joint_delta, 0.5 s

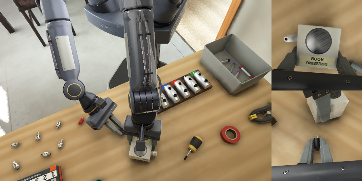R joints -23 83 -5 57 55 34 66, 591 211 19, 12 74 -66, 99 -5 12, 13. L joints -15 61 -46 81 36 32 159, 603 307 35, 25 6 -97, 25 -97 1, 70. Torso joints 537. Camera 733 384 648, -44 -26 -86, -43 90 -6

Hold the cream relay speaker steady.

R494454479527490556572487 L529446553511470521301490
